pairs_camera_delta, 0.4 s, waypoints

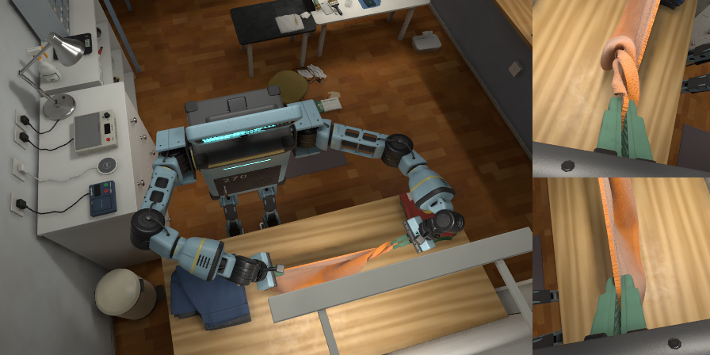R 46 322 1227, 56 23 80, 24 87 -42, 3. L 457 237 1268, -57 47 67, -35 -88 33, 3. Base. Camera 2414, -1 -44 -90

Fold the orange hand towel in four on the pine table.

R: position x=-1 y=-3 z=+3 rotation rx=-0.2 ry=-0.3 rz=-0.2 grip=-3 | L: position x=-3 y=-2 z=+3 rotation rx=+5.3 ry=-6.3 rz=-5.8 grip=-2 | base forward=+0 left=+0 turn_left=+0.0
